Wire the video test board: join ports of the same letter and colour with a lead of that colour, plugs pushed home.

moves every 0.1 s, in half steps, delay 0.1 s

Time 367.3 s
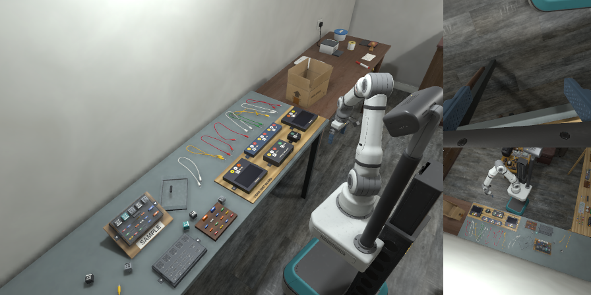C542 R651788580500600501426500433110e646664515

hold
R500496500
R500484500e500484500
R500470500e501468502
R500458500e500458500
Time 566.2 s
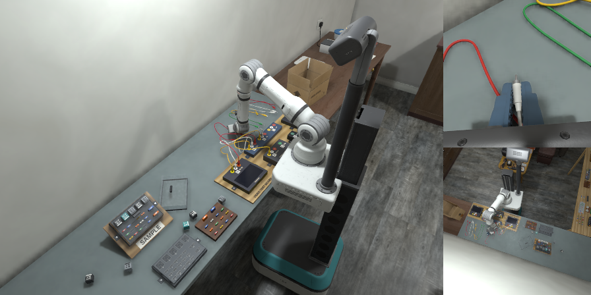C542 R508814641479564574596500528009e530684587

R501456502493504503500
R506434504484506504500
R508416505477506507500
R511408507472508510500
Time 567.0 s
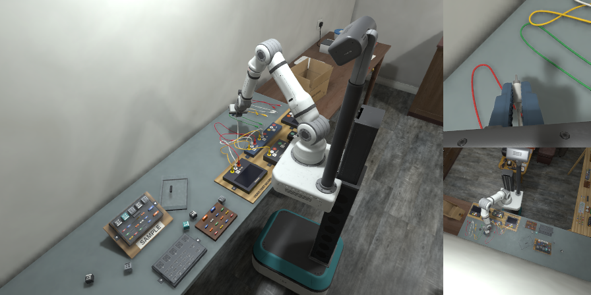C542 R511782643476581553597518517009e554651577

R512404508470502516500
R509402507470502516500
R510404503471500515500
R513410495473498514500
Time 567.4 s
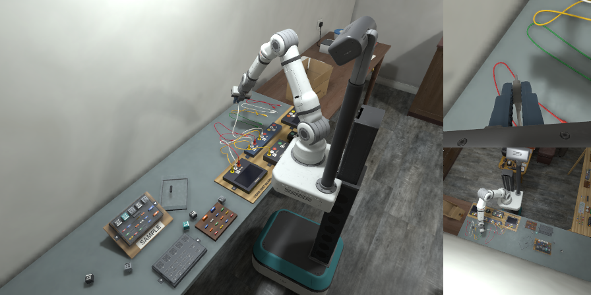C542 R513761645466588534594532509009e568640571

R520428473474496512500
R526448450473496508500
R532466424472496504500
R536480408470496500500
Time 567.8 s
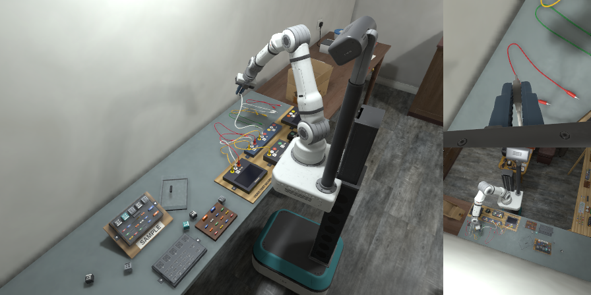C542 R518747637459590516591541504009e576634563

R538488402470496500500
R543492403470498500500
R549504407471500498500
R554516411471504498500
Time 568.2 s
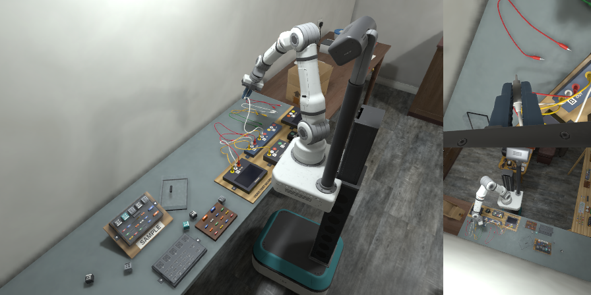C542 R527744616458591496591542497009e582630555

R558528416471508496500
R562536421468510495500
R562538426466512495500
R560538431466512495500
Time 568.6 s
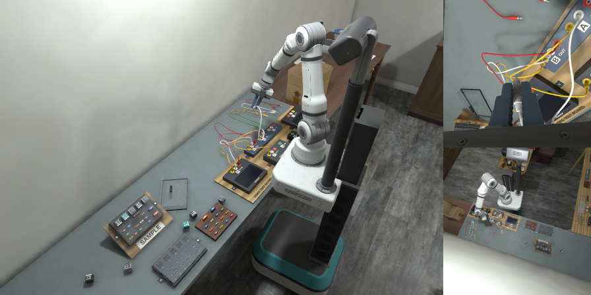C542 R540750598459589478591537482009e585629554

R557536434466514495500
R554536439466516495500
R551536449469518497500
R549540458469518497500
